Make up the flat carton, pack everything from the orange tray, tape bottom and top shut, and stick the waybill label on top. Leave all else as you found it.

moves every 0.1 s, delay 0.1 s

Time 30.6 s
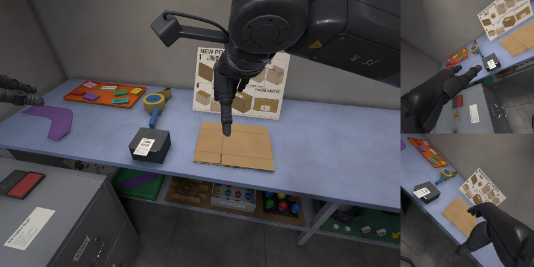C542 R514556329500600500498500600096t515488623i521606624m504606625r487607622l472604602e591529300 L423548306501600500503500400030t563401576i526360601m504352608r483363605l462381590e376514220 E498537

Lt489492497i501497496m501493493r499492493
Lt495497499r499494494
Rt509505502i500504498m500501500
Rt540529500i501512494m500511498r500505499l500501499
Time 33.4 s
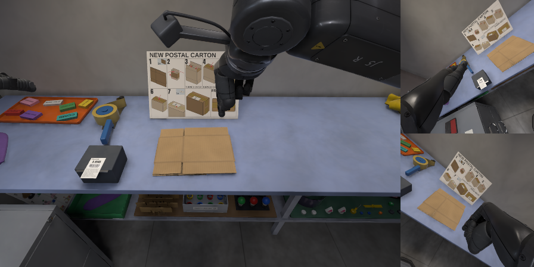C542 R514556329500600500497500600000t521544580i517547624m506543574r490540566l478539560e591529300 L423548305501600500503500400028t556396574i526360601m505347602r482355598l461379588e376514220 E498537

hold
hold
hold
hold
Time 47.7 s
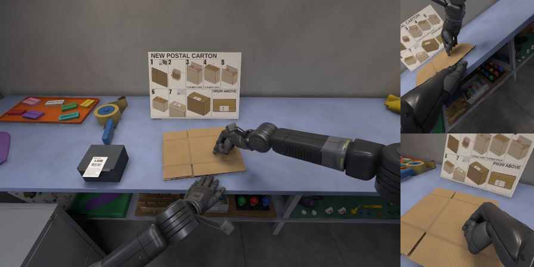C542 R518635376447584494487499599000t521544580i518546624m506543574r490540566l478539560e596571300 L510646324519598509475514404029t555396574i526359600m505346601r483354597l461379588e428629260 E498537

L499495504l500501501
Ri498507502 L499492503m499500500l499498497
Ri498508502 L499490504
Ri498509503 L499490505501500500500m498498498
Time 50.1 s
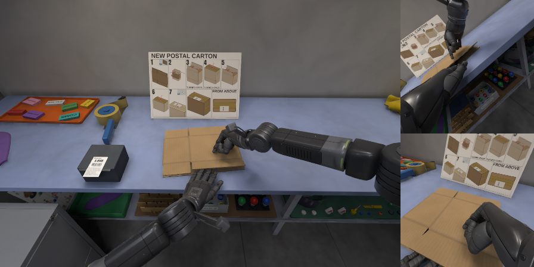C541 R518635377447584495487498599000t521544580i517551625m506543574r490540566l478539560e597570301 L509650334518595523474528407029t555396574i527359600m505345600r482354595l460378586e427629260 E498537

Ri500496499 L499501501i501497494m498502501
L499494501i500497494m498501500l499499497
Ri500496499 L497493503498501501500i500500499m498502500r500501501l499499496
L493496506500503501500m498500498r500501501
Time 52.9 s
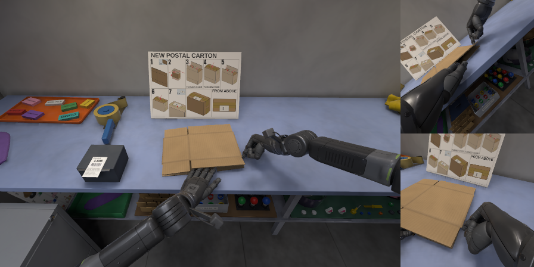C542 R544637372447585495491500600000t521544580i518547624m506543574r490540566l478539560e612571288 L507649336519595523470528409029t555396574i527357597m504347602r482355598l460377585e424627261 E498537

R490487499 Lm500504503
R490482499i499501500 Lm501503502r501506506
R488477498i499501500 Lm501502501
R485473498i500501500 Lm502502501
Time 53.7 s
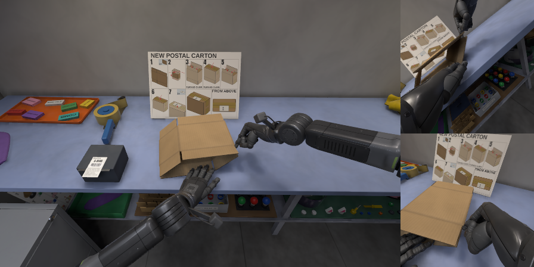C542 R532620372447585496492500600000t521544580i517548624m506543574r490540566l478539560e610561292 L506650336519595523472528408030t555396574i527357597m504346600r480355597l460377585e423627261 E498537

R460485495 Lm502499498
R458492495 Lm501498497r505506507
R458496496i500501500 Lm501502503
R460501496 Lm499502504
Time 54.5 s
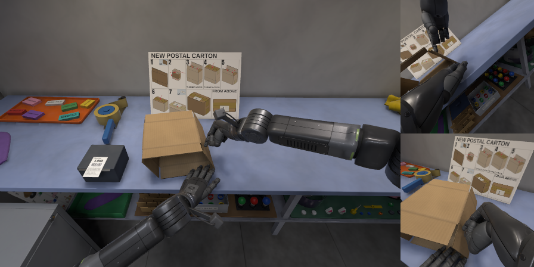C542 R506620369447585496491500600000t521544580i518545624m506543574r490540566l478539560e596563302 L506650336519596523472528408030t555396574i527358598m505345600r481354596l460377585e424627262 E498537

R485509499i499504501 Lm499503504
Ri499506502 Li500498498m499502503r506508509
R498499500 Li500499499m498503504r506509509
Ri499507502 Li500498498r506509509
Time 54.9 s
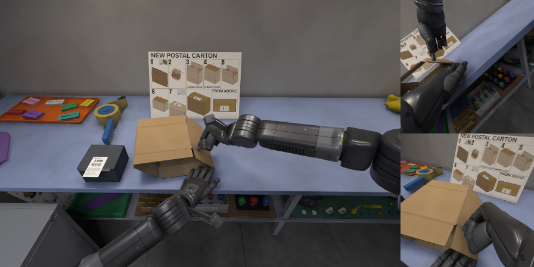C542 R502623369447585495492500600000t521544580i518545623m506543574r490540566l478539560e593565303 L506650336519596523471528408030t555396574i527358598m505345601r482355597l460377585e424627262 E498537

Ri499506502
Ri499507502 Lr506509509
Ri498509503 Li500498497
Lr506509510
Ri498509503 Li500497497m499504504
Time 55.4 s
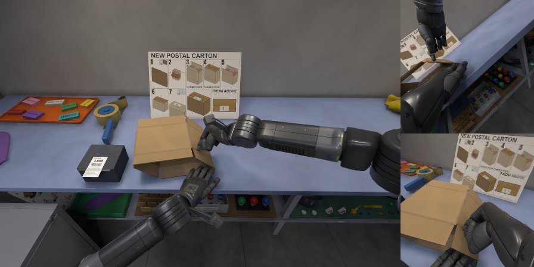C542 R502623368447585495491500600000t521544580i517547624m506543574r490540566l478539560e593565303 L506650336519596523471528408030t555396574i527357597m504345601r482355597l460377585e424627262 E498537

Li499498498
Li499498498m499504505
Ri499507502 Lm499504505r506509509
Ri499506502 Li499497497m499505505
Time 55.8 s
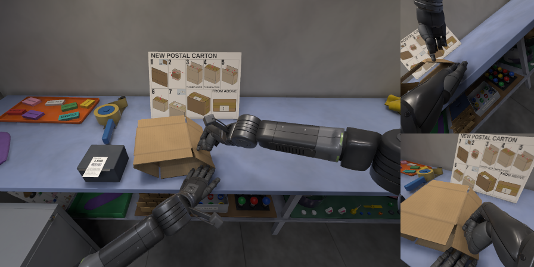C542 R502623368447585495491500600000t521544580i517547624m506543574r490540566l478539560e593565303 L506650336519595523471528408030t555396574i527357597m504346601r482355597l460377585e424627262 E498537

Li499498497m499504504
Ri500501500 Li499499499m499505505r506509509
Ri499504501 Li499501501
Ri499504501 Li500497496r506509509
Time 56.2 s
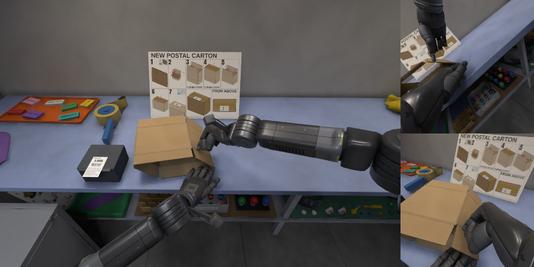C542 R502623369447585496492500600000t521544580i518546623m506543574r490540566l478539560e593565303 L506649336519595523471528408029t555396574i526357598m504346601r483355598l460377585e424627262 E498537

Li500497495
Ri500498500 Li501498496
Ri499502501 Li501497495m499505505
Ri501496499 Li500498497
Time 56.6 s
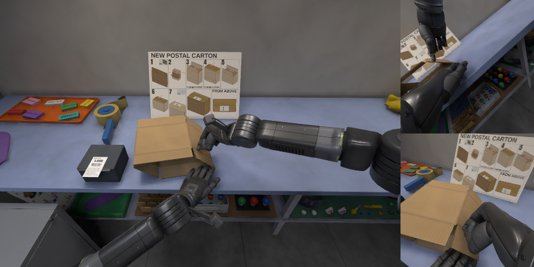C542 R502623369447585496492500600000t521544580i518545623m506543574r490540566l478539560e593565303 L506650336519595523471528408029t555396574i527357596m505346601r483355598l460377585e424627262 E498537

Ri500497499 Li500497497m498505506
Li500498498
Ri501496498 Li500497497
Li500498498r505509508
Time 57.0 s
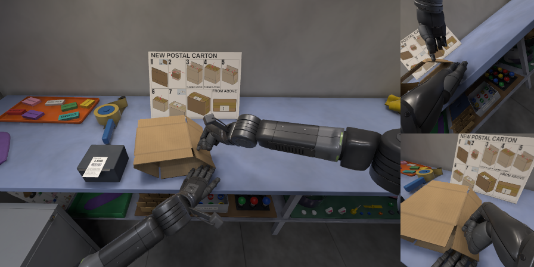C542 R502622369447585496492500600000t521544580i518543623m506543574r490540566l478539560e593565303 L506649336519595523471528408030t555396574i527357596m504346602r483355598l460377585e424627261 E498537

hold
hold
Ri500497499 Lr505510509
Ri500496498 Lr504509509
hold
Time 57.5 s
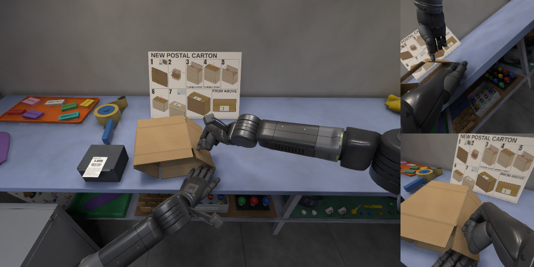C542 R502622369447585496492500600000t521544580i518542622m506543574r490540566l478539560e593565303 L506649336519595523471528408030t555396574i527357596m504346602r483356598l460377585e424627261 E498537

hold
hold
hold
Ri500499500 Li499498499r504510510
hold
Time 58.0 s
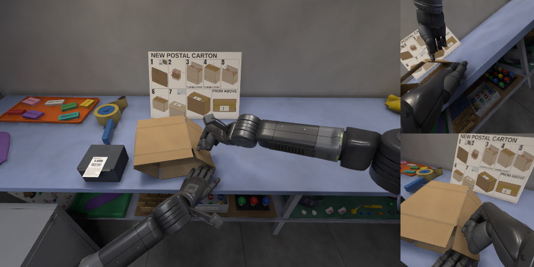C542 R502622369447585496492500600000t521544580i519539621m506543574r490540566l478539560e593565303 L506649336519595523471528408030t555396574i527357597m504346602r483356598l460377585e424627261 E498537

Lr504509510
Li500497496m499506505r504509509
Lr504509509
Ri500500499 Lr504508508
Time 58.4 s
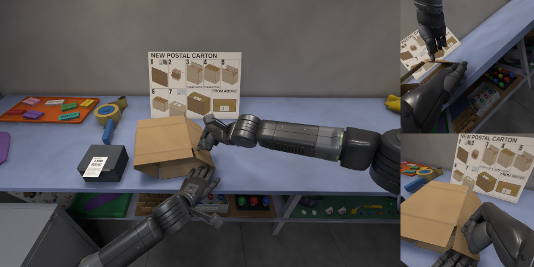C542 R502622369447585496492500600000t521544580i519539621m506543574r490540566l478539560e593565303 L506649336519595523471528408029t555396574i527356597m504347602r483356598l460377585e424627261 E498537

Ri500501500 Li500498497
Ri499502501 Lm499504505
hold
Li500498498m499505506
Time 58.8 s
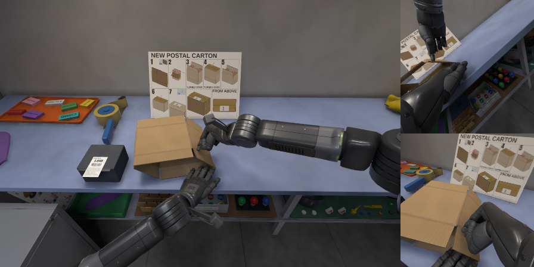C542 R502622369447585496492500600000t521544580i519540621m506543574r490540566l478539560e593565303 L506649336519595523471528408030t555396574i527356596m504347602r483355598l460377585e424627262 E498537

Ri499502501 Lr503508508
Ri499503501
R508495501
R519488502i499504501
R528485503
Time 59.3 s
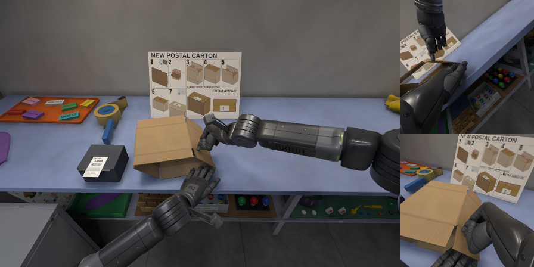C542 R504621369447585496492500600000t521544580i518542622m506543574r490540566l478539560e596563301 L506649336519595523471528408030t555396574i527356597m504347602r483355598l460377585e424627261 E498537

R531487502 Lr503508507
R532492502e519490489 Li500498497
R532496503i500501501 Lr503507507
R533501503i499503502 Li499499499r503508508
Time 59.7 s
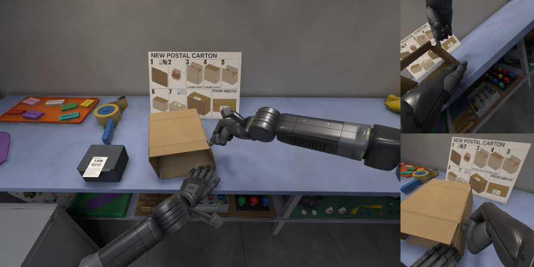C542 R516617370447585496492500600000t521544580i518544622m506543574r490540566l478539560e604560297 L506650336519595523471528408030t555396574i527355595m504347602r483356598l460377585e423627262 E498537

R533506503 Li500502502
R524505502
Ri500501500 Li500502502
Lm499504505
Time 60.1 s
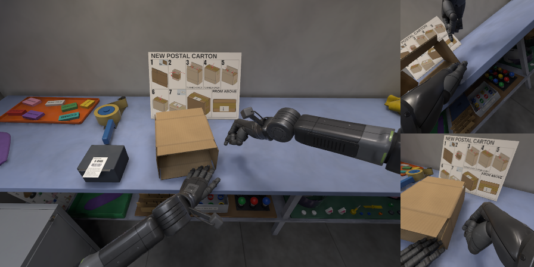C542 R528619371447585496492500600000t521544580i517547624m506543574r490540566l478539560e608561293 L506650336519595523471528408029t555396574i527356596m504347602r482356598l460377585e423627262 E498537

hold
Ri500502501 Lm500504505
Rt500501500i500502501 Lm500505505
Lm500506506
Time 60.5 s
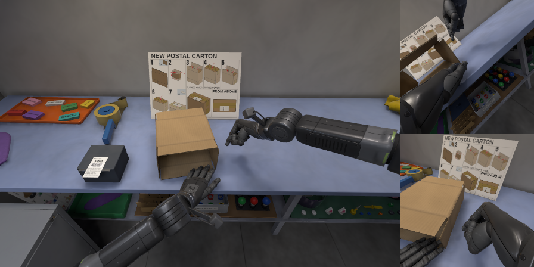C542 R528619371447585496492500600000t521544580i518546624m506543574r490540566l478539560e608561293 L506650336519595523471528408030t555396574i527357597m504347602r482356598l460377585e424627262 E498537

hold
R499500500 Lm500504504
hold
Lr503507508
hold
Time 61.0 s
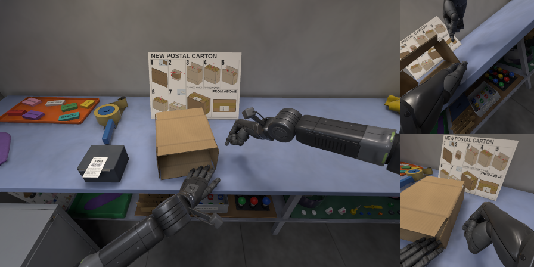C542 R527619371447585496492500600000t521544580i518547624m506543574r490540566l478539560e608561294 L506650336519595523471528408029t555396574i527357597m504347602r483356598l460377585e424627261 E498537

Lr503507508
R503498501500499500500 L501504497496499501500r503507507
R511495506500497500500 L500495500496495500500r503506507
R520492511500495500500 L500487496495493500500
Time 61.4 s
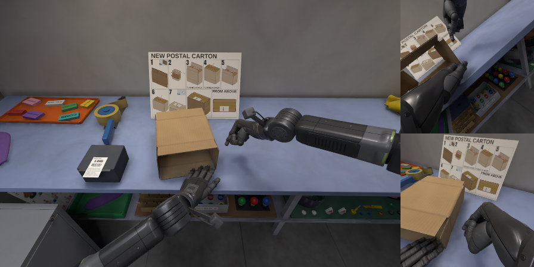C542 R528619371447585495491500600000t521544580i518547624m506543574r490540566l478539560e609561293 L506649336519595523473528408029t555396574i527357597m505347603r483356599l460377585e425627262 E498537

R524491513500493500500 L500483479492494500500m499502502r501507507
R521491511500493500500 L501481463491496497500m499498498r500504503
R512494505 L497481459492495492500m500497496r498497497
L490481465494492485500m500497497r498495494e489508475
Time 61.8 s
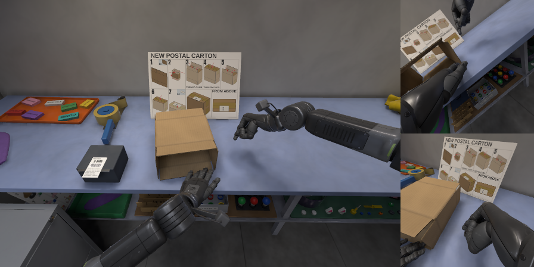C542 R537616376447585490482500598000t521544580i518547624m506543574r490540566l478539560e609563292 L506643326520597516481520404028t555396574i527357597m504349605r485363606l460377585e426629257 E498537

L484481476496489478500r498495495
L480481485498486473500r498495493
L477480492500483469500r499494493
L475481495501481467500
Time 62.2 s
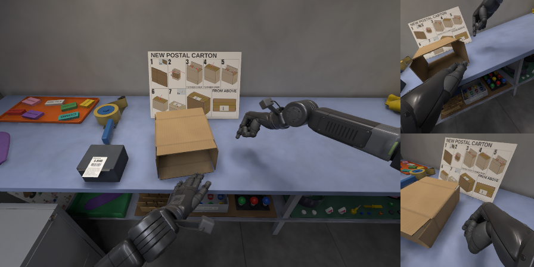C542 R537616376448585490482500598000t521544580i518547624m506543574r490540566l478539560e610563292 L501635318547587517503517402029t555396574i527357597m504347602r483357600l460377585e420632241 E498537

L474481496502481466500r500498497
L475481497502481466500r500498498
L476481497501481465500
L478482498501481466500r500498497e523501447
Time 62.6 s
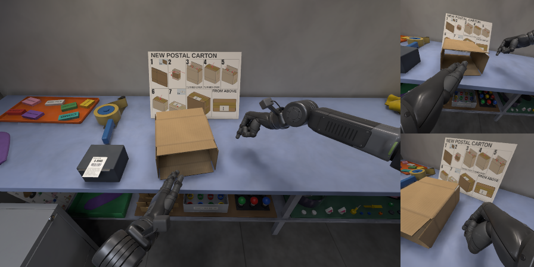C542 R537616376448585490482500598000t521544580i518547624m506543574r490540566l478539560e610563292 L492626318575557535536509407029t555396574i527357597m504347602r483355598l460377585e420633219 E498537

L478483500502481468500e531500454
L479485505502482470500e533501466
Re499496501 L481488514501485475500r499498498e524502487
L482491525500489481500e508504512
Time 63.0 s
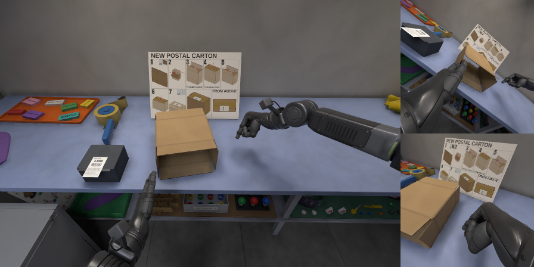C542 R537616376448585490482500598000t521544580i518547624m506543574r490540566l478539560e609562292 L483618320581521555558489419029t555396574i527357597m504347602r483356599l460377585e431633206 E498537

L484495540500494489500r500498497e494506537
L486499545e490506545
L492499530500499499500r500501501e494503531
L497499511
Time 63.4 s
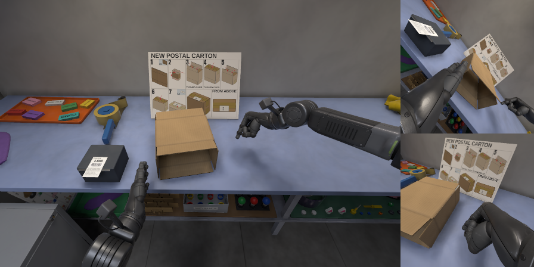C542 R537616376448585490482500598000t521544580i518547624m506543574r490540566l478539560e609562292 L478616335578510561562481424029t555396574i527357597m504347602r482354596l460377585e428635219 E498537

hold
L500499498
hold
hold
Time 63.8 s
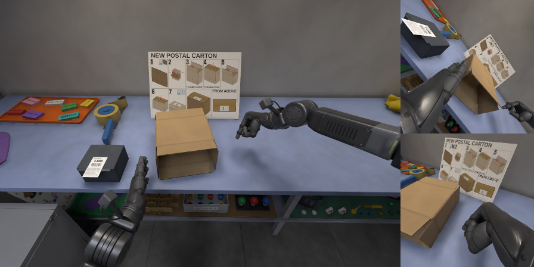C542 R537616376448585490482500598000t521544580i518547624m506543574r490540566l478539560e609562292 L478616336578510562562481424029t555396574i527357597m504347602r482355597l460377585e428635220 E498537

hold
L500500499
hold
L499500499
hold
L499500500
hold
Rt504503502i499507502m500500503
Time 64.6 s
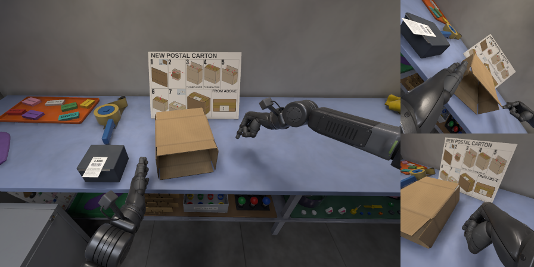C542 R537616376448585490482500598000t521544580i518547624m506543574r490540566l478539560e609562292 L478616336578510562562481424029t555396574i527357597m504347602r482355597l460377585e428635220 E498537

Rt517517508i498539504m499503521r500498509l500499502
Rt528531507i502570493m497538549r498512538l498502521
Rt529541499i505576476m498591536r495558552l490529542
Rt519541487i509553472m499598505r493600521l481572529
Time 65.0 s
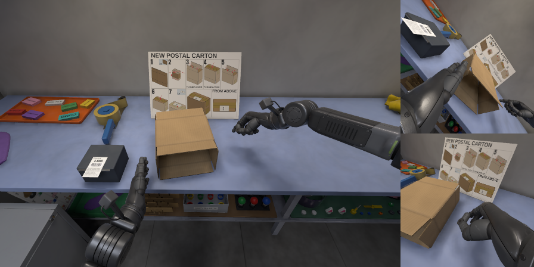C542 R537616376448585490482500598011t550574590i519616620m503586626r487556609l476544586e609562292 L478616336578510562562481424029t555396574i527357597m504347602r482355597l460377585e428635220 E498537

Rt506530484i508527479m501563481l484575503
Rt498515489i505510490m501520486l491547485
Rt496505495i502503496m501509491r500510491l500516489
Rt498501500i501503496r500507493l501506494
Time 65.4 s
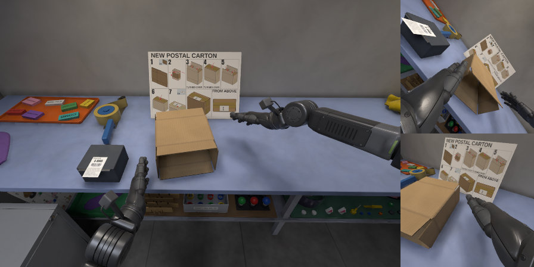C542 R537616376448585490482500598027t556604574i526641600m504649606r483639603l460618590e609562292 L478616336578510562562481424029t555396574i527357597m504347602r482355597l460377585e428636220 E498537

R490500495499505509500i501502497l500504496 L497499514
R478501488497513521500 L493500533
R474503486497515525500m500501499 L492500540
R478502488497513522500t501500500 L493500533
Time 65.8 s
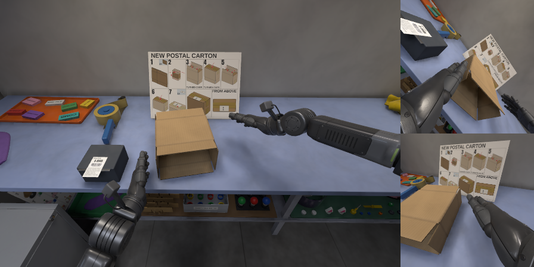C542 R529616373427568498497500600030t556604575i527643597m505653602r483644598l460622586e612565290 L476617348578510561562481424029t555396574i527357597m504347602r482355597l460377585e427635230 E498537

R482501490498510518500 L494499526e495497525
R482501489498509517500t499500500e502515495 L494499523e495496523
R480501488498509517500t497501500 L496499518e497497518
R479501488497510518500 L498499509e499499509
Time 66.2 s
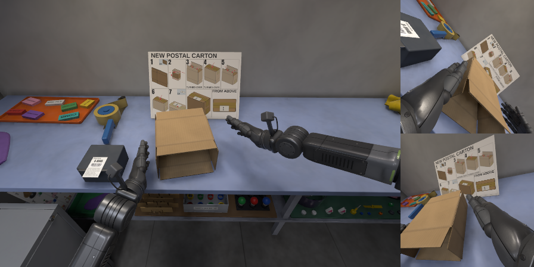C542 R522616369415552505508503600030t556603575i527643597m505654602r483644598l460622586e613572287 L474617357578510561562481424029t555396574i527357597m504347602r482355597l460377585e426634239 E498537

R480502489497512519500t499501500e493565478
R479501489497512520500e485566475
R474502487497514524500t501500500e474573470
R471503486497516526500e461579463
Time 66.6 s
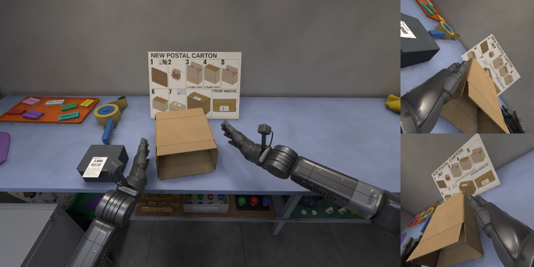C542 R511616365405522521524514596030t556604575i527643597m505654602r483644598l460622586e607599278 L474617357578510561562481424029t555396574i527357597m504347602r482355597l460377585e425634240 E498537

R479503489498513520500
R491500495499507510500t502499500
Rt501500500
Rt499500500
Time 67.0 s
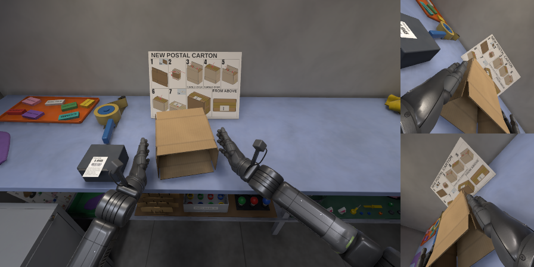C542 R508616363405510529531519593030t557603575i527643597m505654602r483644598l460622586e598614269 L474617357578510561562481424029t555396574i527357597m504347602r482355597l460377585e426634240 E498537

R499500499t499501500 L500500500
R497499502t498501500 L501500503
R491499510t498501500 L503499513501500500500
R485499516501500501500t501500500 L507498521501501500500
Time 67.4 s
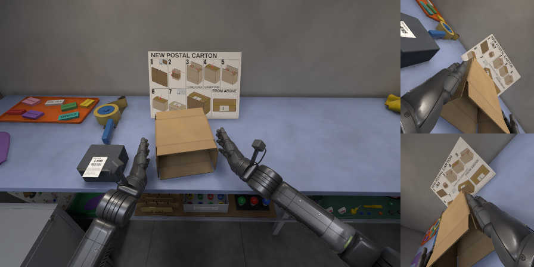C542 R506616365405510529531519593029t555604575i527643597m505654602r483644598l460622586e597614271 L475617360578510561562481424029t555396574i527357597m504347602r482355597l460377585e426634242 E498537

R484499516t499500500 L508498521
R486500510 L509498515
R488499503t501500500 L509498507
R490499498t501500500 L509498502
